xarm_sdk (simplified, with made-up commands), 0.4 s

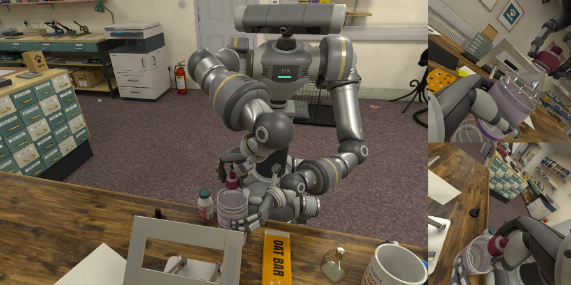R 651 -156 240, 0 0 -100, -59 -80 0, 36, tips 6 15 103, 21 61 105, 6 65 105, -8 36 47, -19 35 43. L 651 -150 132, 10 -99 -13, -100 -10 0, 74, tips 13 9 104, 17 -79 106, 3 -78 106, -11 -78 102, -23 -75 91. Camera 1120 -116 650, -84 -15 -53, -15 99 -4
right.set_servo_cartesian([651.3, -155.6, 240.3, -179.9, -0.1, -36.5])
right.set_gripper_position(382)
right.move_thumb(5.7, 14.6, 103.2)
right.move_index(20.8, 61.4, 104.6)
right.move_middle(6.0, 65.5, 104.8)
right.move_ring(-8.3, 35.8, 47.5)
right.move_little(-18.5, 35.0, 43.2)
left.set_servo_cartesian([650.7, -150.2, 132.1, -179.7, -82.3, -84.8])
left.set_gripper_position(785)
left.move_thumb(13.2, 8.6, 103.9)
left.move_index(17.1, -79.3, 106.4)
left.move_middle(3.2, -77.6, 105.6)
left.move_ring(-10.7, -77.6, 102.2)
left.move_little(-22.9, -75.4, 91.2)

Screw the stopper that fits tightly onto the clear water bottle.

right.set_servo_cartesian([651.3, -156.1, 269.5, -179.9, 0.0, -36.6])
right.set_gripper_position(679)
right.move_thumb(11.8, 2.3, 104.5)
right.move_index(19.6, 78.0, 105.0)
right.move_middle(4.9, 79.8, 105.1)
right.move_ring(-8.2, 33.9, 51.6)
right.move_little(-18.3, 33.8, 48.5)
left.set_servo_cartesian([650.7, -150.4, 131.7, -181.1, -82.3, -83.3])
left.set_gripper_position(627)
left.move_thumb(13.8, -2.5, 106.8)
left.move_index(16.8, -76.2, 107.0)
left.move_middle(3.2, -72.0, 105.5)
left.move_ring(-11.0, -74.7, 102.2)
left.move_little(-23.0, -76.1, 91.9)
